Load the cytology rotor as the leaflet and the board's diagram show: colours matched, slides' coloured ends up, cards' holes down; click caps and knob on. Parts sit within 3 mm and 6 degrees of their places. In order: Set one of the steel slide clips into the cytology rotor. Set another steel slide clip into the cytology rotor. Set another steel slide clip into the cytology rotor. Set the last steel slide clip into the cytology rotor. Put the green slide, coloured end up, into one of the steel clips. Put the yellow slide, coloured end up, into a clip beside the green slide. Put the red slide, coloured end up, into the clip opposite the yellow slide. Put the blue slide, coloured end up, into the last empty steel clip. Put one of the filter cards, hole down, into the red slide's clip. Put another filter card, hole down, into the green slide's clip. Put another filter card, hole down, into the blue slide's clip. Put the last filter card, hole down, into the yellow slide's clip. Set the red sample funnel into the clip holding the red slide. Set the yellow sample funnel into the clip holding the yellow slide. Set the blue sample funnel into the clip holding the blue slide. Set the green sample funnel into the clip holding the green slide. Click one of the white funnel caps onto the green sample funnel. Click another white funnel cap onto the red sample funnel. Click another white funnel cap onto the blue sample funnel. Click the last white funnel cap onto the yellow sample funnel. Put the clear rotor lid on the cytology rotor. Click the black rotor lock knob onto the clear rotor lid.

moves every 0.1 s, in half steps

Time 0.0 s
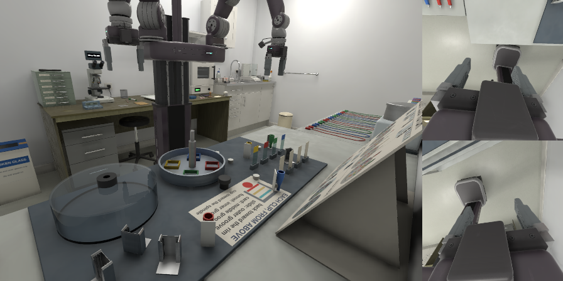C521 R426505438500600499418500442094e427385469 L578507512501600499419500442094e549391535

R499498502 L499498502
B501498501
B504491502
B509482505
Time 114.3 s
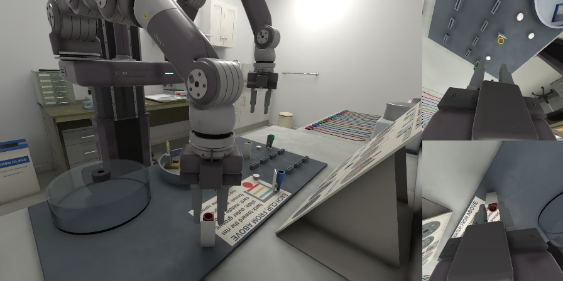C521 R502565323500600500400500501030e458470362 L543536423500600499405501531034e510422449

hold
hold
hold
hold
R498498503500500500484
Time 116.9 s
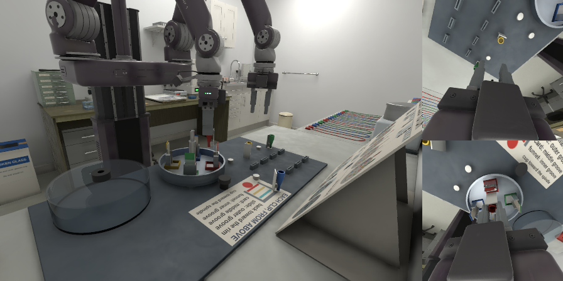C521 R500546389501600500499500400018e460432399 L543536423500600499405501531034e510423449

R497506500
hold
hold
hold
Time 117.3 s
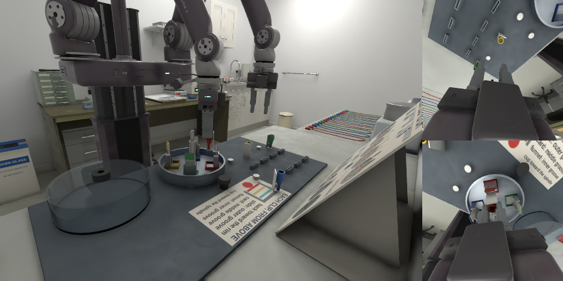C521 R500547389501600500499500400018e461432399 L543536423500600499405501531034e510422449

hold
R497498498
hold
hold
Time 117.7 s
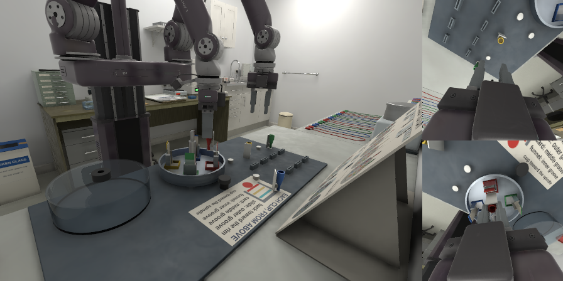C521 R500547389501600500499500400018e461432399 L543536423500600499405501531034e510423449

hold
R504506501
R509514501
R506516502
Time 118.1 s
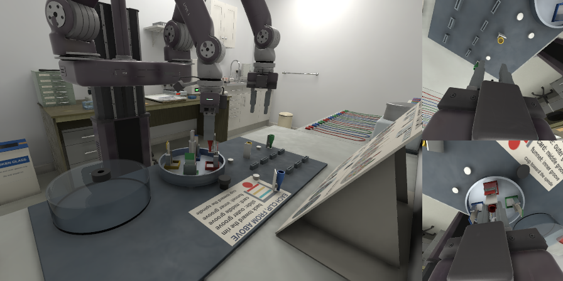C521 R501549389501600500499500400018e462434399 L543536423500600499405501531034e510422449

R502514501
R497512500
R497512500
R497506500
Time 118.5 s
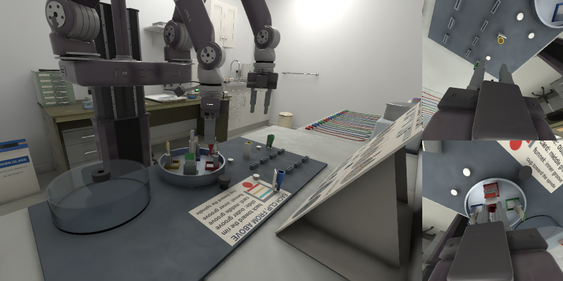C521 R501552389501600500499500400018e463436399 L543536423500600499405501531034e510422449

hold
hold
hold
R497510500
R497524500
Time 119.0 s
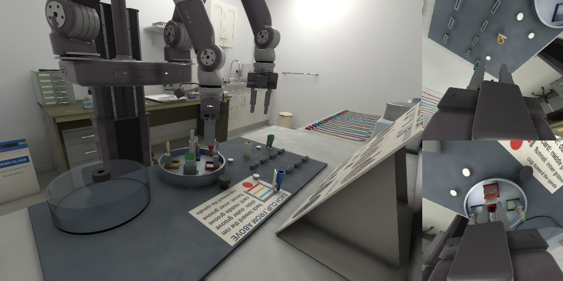C521 R501554389501600500499500400018e463437399 L543536423500600499405501531034e510422449

R498530499
R498530499
R497526500
R497518500
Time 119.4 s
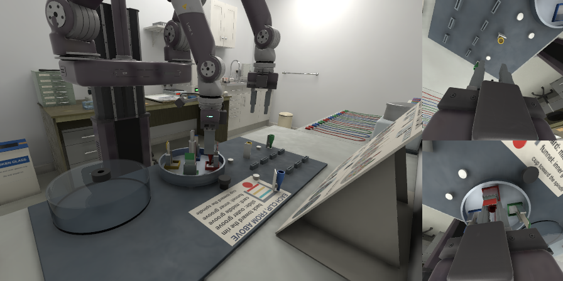C521 R501560389501600500499500400018e466443398 L543536423500600499405501531034e510422449

R497508500
hold
hold
hold
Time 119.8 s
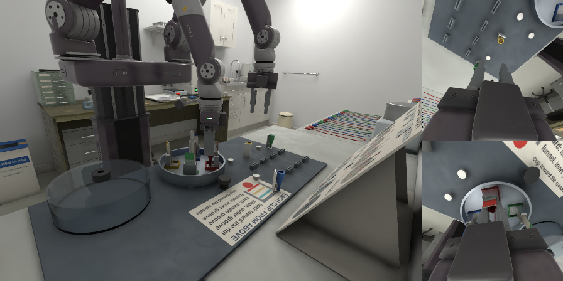C521 R501561389501600500499500400018e466444398 L543536423500600499405501531034e510422449

hold
R497498500502500501510
hold
hold
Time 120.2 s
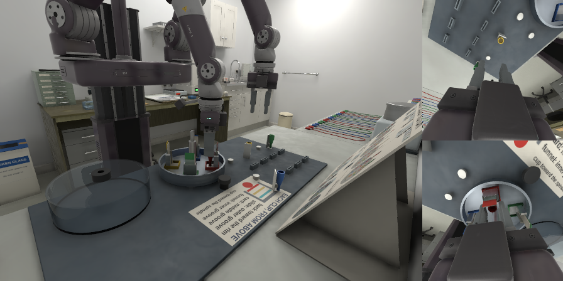C521 R501561389500600500499500400028e466444398 L543536423500600499405501531034e510422449

hold
R497486500
R497460500
R495432497498502499500
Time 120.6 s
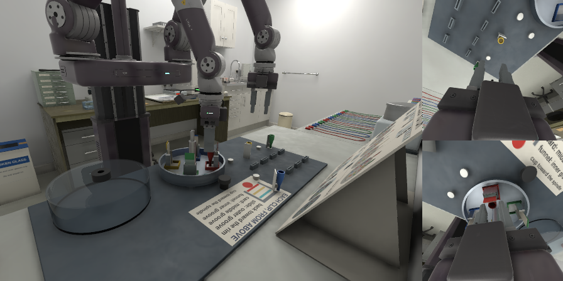C521 R501556389501600500499500400028e465441398 L543536423500600499405501531034e510422449

R487408491500504500500
R469400478500510500500 L492510497500504500495
R446404462500520500500 L485532490500510500500
R426430445500528500500 L477554481500518500500
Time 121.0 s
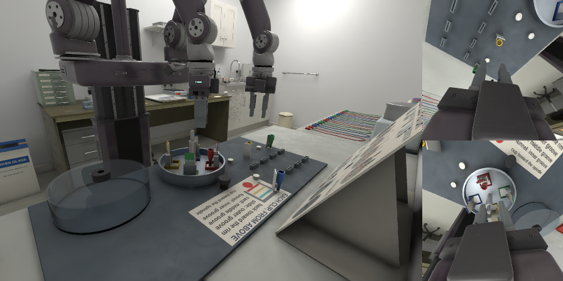C521 R493536383502600500488500401028e455425397 L542540422500600499407500536029e511425447

R411458432500534503500 L474570474498524499500
R403482426500536503500 L475572477498522499500
R400494424500538503500 L478564482498518499500
R400500424499538502500 L485544490498512499500
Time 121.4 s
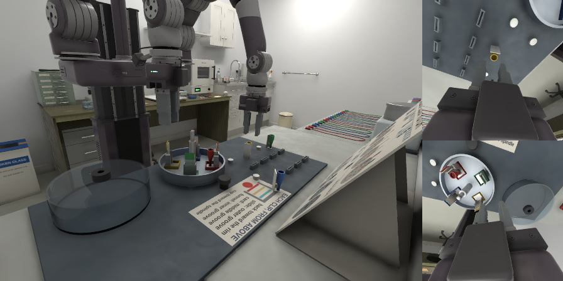C521 R474533367501600500463501407028e442417389 L537555417500600499413500549029e513435440

R399500425499538502500 L492520497
R399502425499538502500
R400502424498538503500
R408506429498536503500
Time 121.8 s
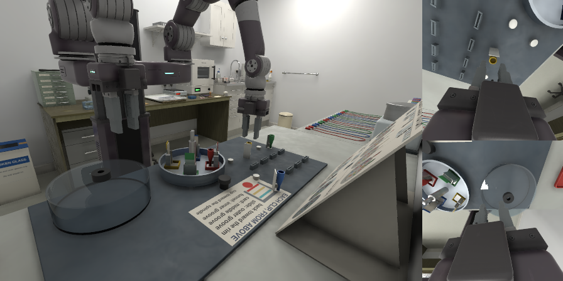C521 R454533351501600500439501421028e431416380 L537556417500600499413501550029e513437439

R420510440499530502500
R445510460499520502500
R473504483
L499498502
